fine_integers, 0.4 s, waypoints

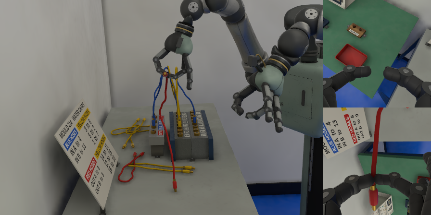R 645 -50 444, 43 -1 -90, -76 53 -37, 0, tips 0 -14 130, 23 78 145, 0 3 131, -23 77 145. L 624 300 402, 70 0 -71, 0 -100 0, 17, tips 0 18 129, 23 -102 129, 0 -16 130, -23 -103 129. Base. Camera 1237 1028 726, -44 -85 -30, -88 48 -5
64459,-5040,44409,-13206,23969,-3160,0,0,-1371,12951,2303,7776,14500,0,272,13092,-2303,7712,14497,62403,29996,40184,29022,13,11956,1670,0,1825,12879,2303,-10219,12926,0,-1615,13031,-2303,-10261,12919,0,0,0

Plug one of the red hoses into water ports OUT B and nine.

63505,-4350,48468,-18359,20555,-4582,51,0,518,11553,2303,7815,14550,0,-2497,10611,-2303,7721,14490,62440,29975,40157,29006,29,12035,1716,0,1834,12860,2303,-10183,12971,0,-1645,13017,-2303,-10306,12913,43,49,8
